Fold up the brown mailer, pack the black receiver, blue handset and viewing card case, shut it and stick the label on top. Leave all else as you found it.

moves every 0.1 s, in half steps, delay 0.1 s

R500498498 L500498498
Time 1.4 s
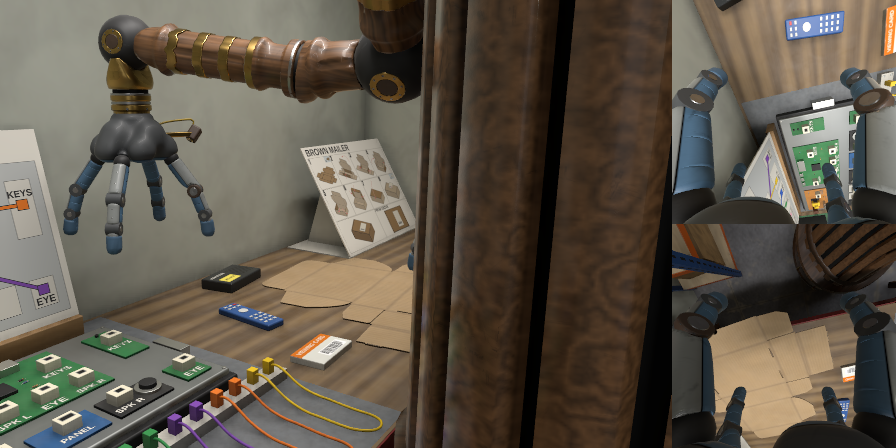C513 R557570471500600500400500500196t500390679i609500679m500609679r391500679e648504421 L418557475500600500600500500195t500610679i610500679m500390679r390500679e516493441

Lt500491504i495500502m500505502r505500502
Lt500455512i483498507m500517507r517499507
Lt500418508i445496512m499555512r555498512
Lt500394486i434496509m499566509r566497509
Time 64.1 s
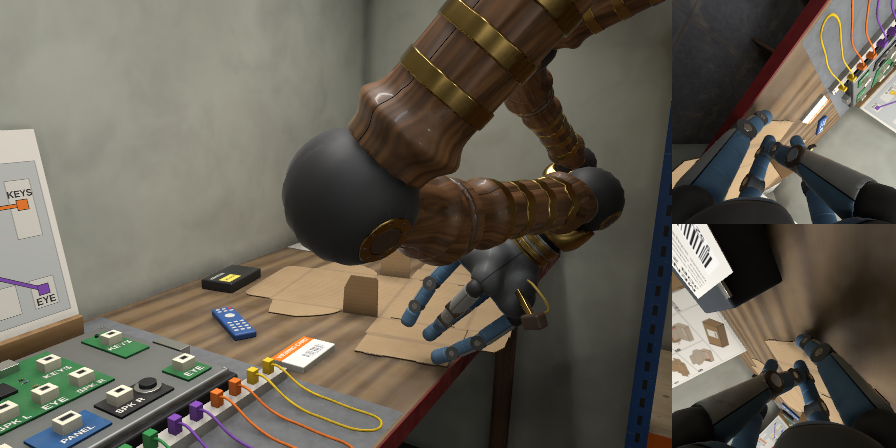C513 R584592577436573524487520403000t500529659i532506689m499538690r468504690e575482493 L532588442435573521451481415000t500475662i532494689m499466690r468496689e500524359

R495502504500504500500 L496520514500506500500
R494502505500506500500 L494522518500506500500
R495502504500506500500 L495520517500506500500
R496504495 L500514513
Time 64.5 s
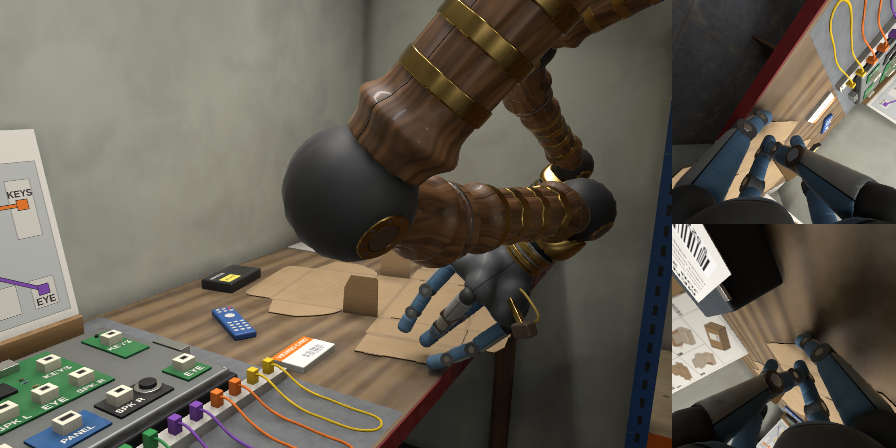C513 R583593578437573526483520403000t500529659i532506689m499538690r468504690e575482493 L531592445436573523448480417000t500475662i532494689m499466690r468496689e500524360

R496506488i499500500 L503508510
R496504485 L506504511i498500500
R496502488 L505502509i499499500
R497500493i504502501 L504502505i501498501
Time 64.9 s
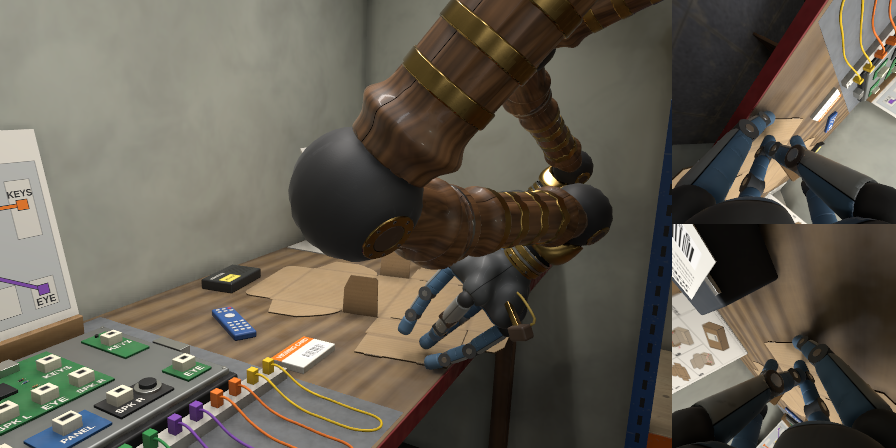C513 R582594576437573526483520404000t500529659i528503689m499538690r468504690e574482491 L531594448436573523447480418000t500475662i529497688m499466690r468496689e501524362

Ri505504501 Li503496501
Ri505506501 Li505494501
Ri506507501 Li506493501
Li507492502
R498500494i506508501 L501500502i508491502
R499500493498500501500i506509501 L503500503504500499500
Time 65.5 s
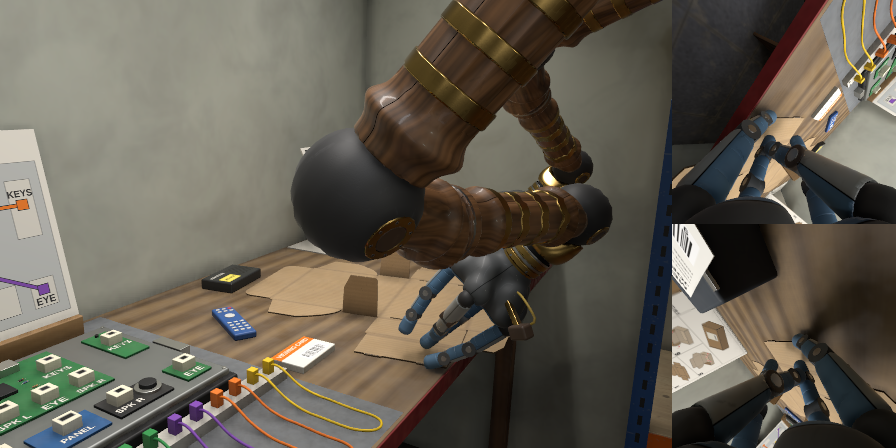C513 R582594576437573527483520404000t500529659i529502689m499538690r468504690e573482491 L532594448436573523447480418000t500475662i528499689m499466690r468496689e501524363

R500500497485500507500 L502500499516500495500i507490501
R503500503472500513500i506511501 L499500493530500489500i508489501
R503500507466500515500 L497500490536500487500i509488501
R503498507464500513500i506513501 L497500490536500484500i509487501
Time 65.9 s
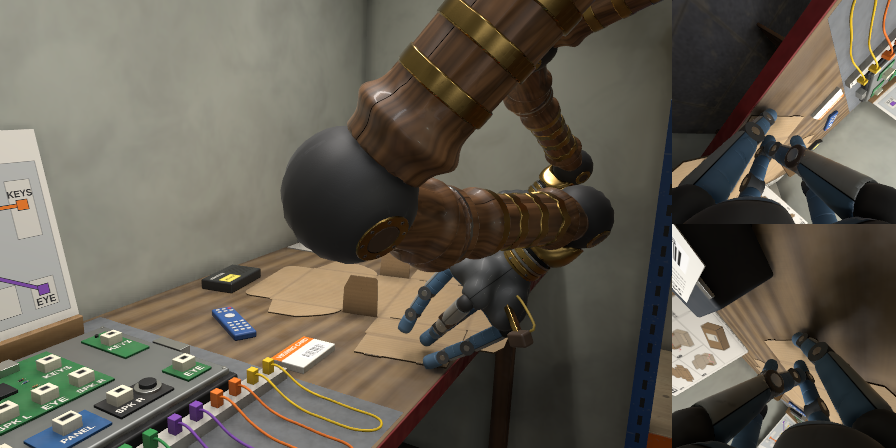C513 R582594577434573520482510402000t500529659i531500689m499538690r468504690e577481496 L531594448439573531447491416000t500475662i529501689m499466690r468496689e499523358

R504496505466498512500 L498498491533502487500i509486501
R503494503470498511500i506515501 L498496491530502489500i510485501
R502492499479500509500 L502492496521500491500
R501488494485500507500i505516500 L503488500515500493500i508483500
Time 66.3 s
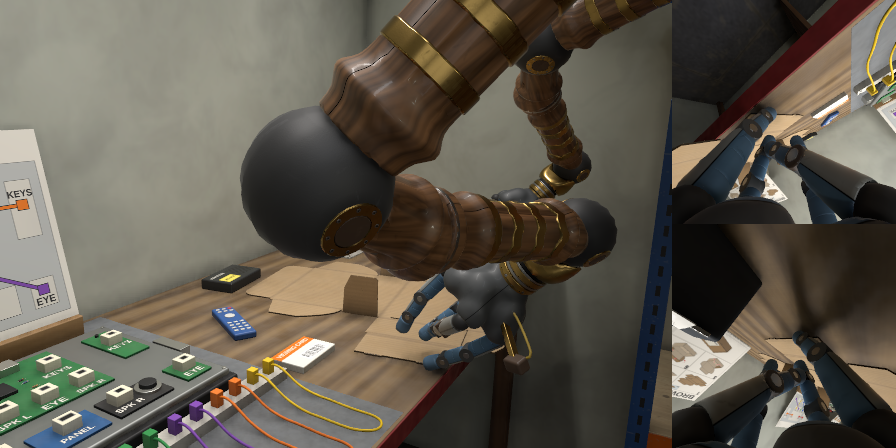C513 R583593579428570504482487403000t500529659i533499690m499538690r468504690e587481506 L530593446445569547447514417000t500475662i532502690m499466690r468496689e493519346

R498486491i505517500e509492511 L505484503
R494484487i505518500e498486504 L506482508i503482499
R492482483i504519499 L506480511i504481500
R493482482i501522499 L507480512i499475498
